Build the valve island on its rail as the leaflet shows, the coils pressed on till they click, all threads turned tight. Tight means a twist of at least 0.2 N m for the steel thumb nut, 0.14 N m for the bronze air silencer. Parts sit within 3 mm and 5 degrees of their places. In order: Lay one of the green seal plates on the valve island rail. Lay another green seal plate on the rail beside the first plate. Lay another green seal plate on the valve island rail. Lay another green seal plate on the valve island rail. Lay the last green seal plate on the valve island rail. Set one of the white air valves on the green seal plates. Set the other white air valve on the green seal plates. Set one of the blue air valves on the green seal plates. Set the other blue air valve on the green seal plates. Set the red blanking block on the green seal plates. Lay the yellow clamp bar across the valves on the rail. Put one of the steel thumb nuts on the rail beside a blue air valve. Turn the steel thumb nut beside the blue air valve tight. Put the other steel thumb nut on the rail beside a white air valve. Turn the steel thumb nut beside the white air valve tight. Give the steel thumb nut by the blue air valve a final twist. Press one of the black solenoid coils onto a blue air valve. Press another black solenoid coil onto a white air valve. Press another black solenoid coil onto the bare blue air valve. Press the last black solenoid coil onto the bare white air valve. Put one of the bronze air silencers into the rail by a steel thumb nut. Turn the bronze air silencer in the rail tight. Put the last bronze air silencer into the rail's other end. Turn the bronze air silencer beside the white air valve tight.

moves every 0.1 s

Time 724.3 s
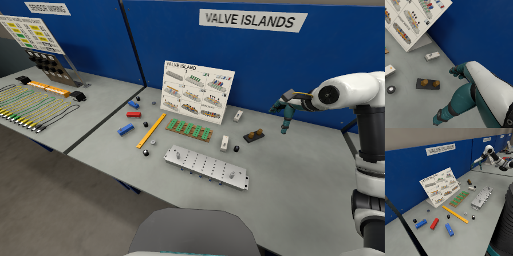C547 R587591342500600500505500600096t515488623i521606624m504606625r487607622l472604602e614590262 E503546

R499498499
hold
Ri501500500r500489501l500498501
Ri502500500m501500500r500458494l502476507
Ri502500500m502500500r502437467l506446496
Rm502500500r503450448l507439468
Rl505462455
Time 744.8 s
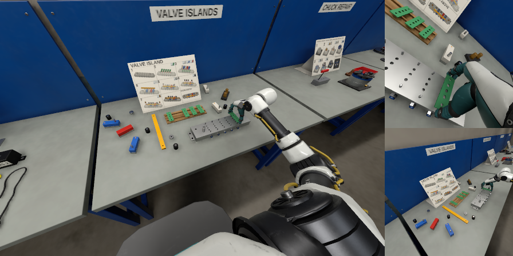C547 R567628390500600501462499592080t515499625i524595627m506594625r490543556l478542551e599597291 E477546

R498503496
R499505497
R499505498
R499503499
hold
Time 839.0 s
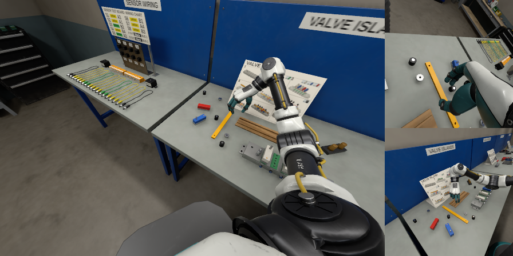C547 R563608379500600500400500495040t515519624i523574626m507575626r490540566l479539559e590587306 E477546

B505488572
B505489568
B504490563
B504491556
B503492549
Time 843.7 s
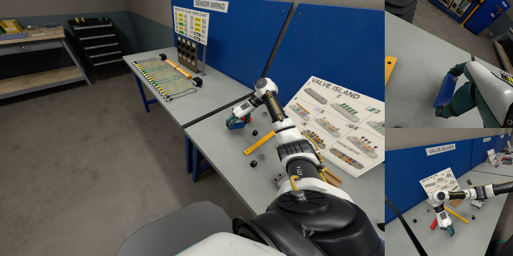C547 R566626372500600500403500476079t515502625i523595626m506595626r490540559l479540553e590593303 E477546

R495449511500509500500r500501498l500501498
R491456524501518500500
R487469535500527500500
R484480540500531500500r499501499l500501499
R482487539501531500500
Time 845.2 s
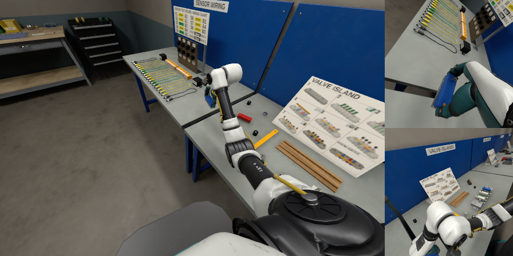C547 R527608398500600500470499595078t515502625i523595626m506595626r490542556l478542551e549605313 E477546

R461499453500510499500
R467499453500506500500
R475499461
R482499471
R491500484
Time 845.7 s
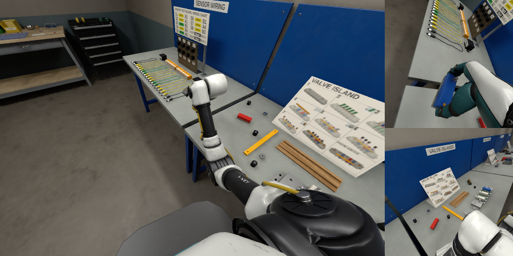C547 R514608379500600501478499597078t515502625i523595626m506595626r490542556l478542551e531616302 E477546

hold
R500498498499500499500
hold
hold
hold
hold
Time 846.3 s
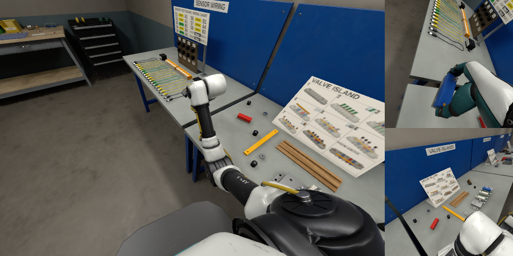C547 R513608379501600500478500597078t515502625i523595626m506595626r490542556l478542551e530616301 E477546

R498498499
hold
R498498499
hold
hold
hold
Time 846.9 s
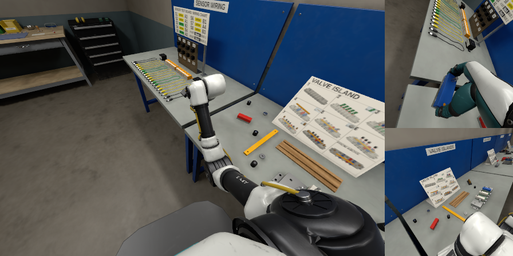C547 R513608379501600500478500597078t515502625i523595626m506595626r490542556l478542551e529616301 E477546

B500500498
B500502492
B500504483
B500506473
B500508464
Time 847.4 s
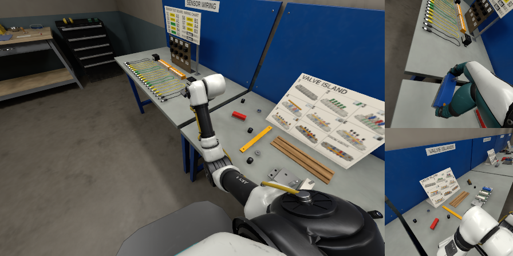C547 R513608379501600500478500597078t515502625i523595626m506595626r490542556l478542551e528616301 E477546

B500509456
B500511447
B500512441
B500514435
B501515430
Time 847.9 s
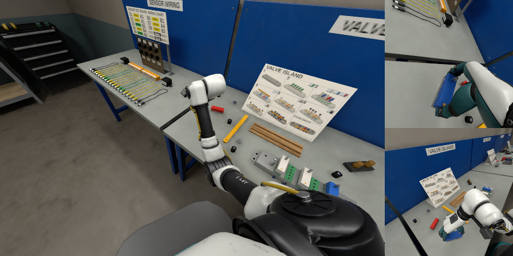C547 R513608379500600500477500597078t515502625i523595626m506595626r490542556l478542551e527616302 E477546

B501516425
B501516423
B501517420
B501517420
B500516421
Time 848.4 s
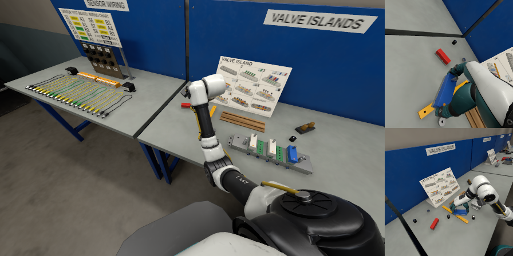C547 R513608379500600500477500597078t515502625i523595626m506595626r490542556l478542551e528616302 E477546

B500516422
B501516425
B501515428
B500514434
B500513439
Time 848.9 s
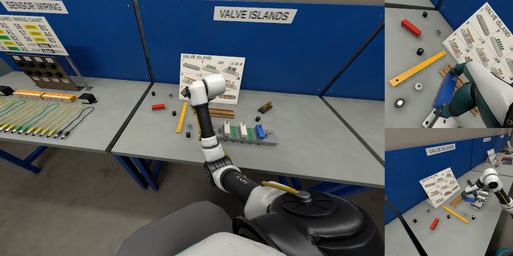C547 R513608379500600500477500597078t515502625i523595626m506595626r490542556l478542551e528616302 E477546

B500511446
B500510453
B500508462
B500506470
B500504479
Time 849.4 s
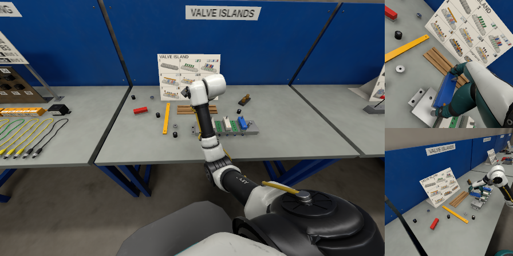C547 R513608379500600500477500597078t515502625i523595626m506595626r490542556l478542551e529616302 E477546

B500502489
hold
hold
hold
R512497497500502500500
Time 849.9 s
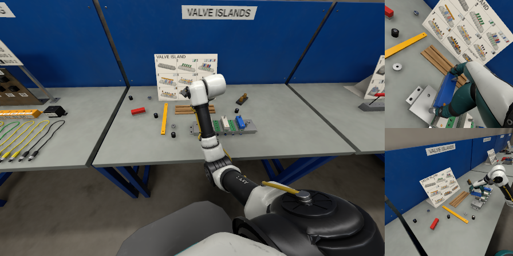C547 R513608379500600500478500597078t515502625i523595626m506595626r490542556l478542551e529616301 E477546

R528497496500505500500
R544499495500508500500
R551502494500509500500
R546514494500507500500
R534526495500506500500
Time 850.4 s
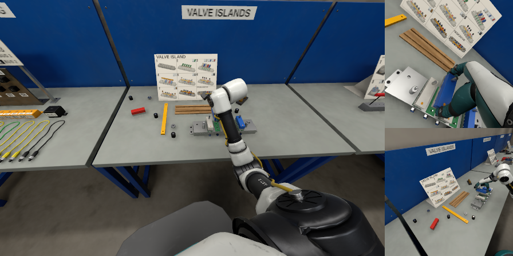C547 R536613377500600500491500600078t515502625i523595626m506595626r490542556l478542551e556618299 E477546

R517530496
R504525498
R498514499
R498503499
R500498499
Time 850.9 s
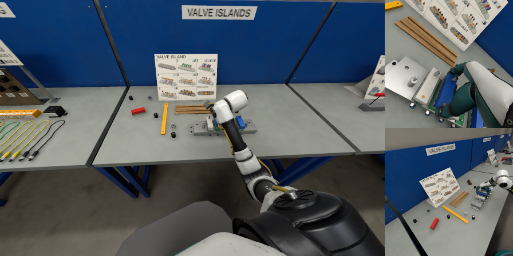C547 R539622376500600500493500600078t515502625i523595626m506595626r490542556l478542551e564620292 E477546

hold
hold
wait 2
R500498499
hold
hold
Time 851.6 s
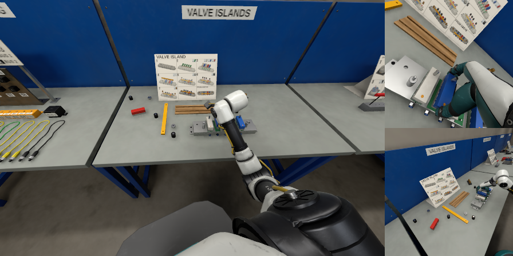C547 R539622376500600500493500600078t515502625i523595626m506595626r490542556l478542551e565620292 E477546

Rt502526500r500501499
hold
R499499498
R499503498
R499506498
R499505498
